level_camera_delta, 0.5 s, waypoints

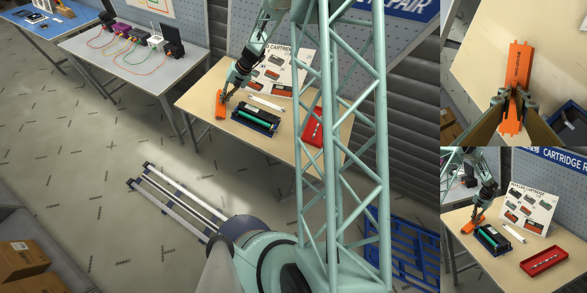R 20 706 740, -41 91 1, 91 41 -3, 10. Camera 759, 0 88 48, 100 0 0

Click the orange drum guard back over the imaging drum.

R510400491501494497490
